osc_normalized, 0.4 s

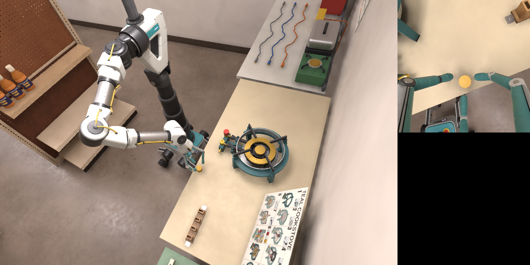R 425 -303 66, 32 -1 -95, -67 -71 -22, 50, tips 0 -32 199, 27 16 199, -27 16 199. Base. Camera 887 -695 1222, -41 41 -82, 83 54 -14

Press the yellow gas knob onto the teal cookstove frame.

[-0.001, 0.003, -0.025, 0.000, 0.000, 0.000, 0.43, 0.000, 0.000, 0.000, 0.000, 0.000, 0.000, 0.000, 0.000, 0.000, 0.000, 0.000, 0.000]
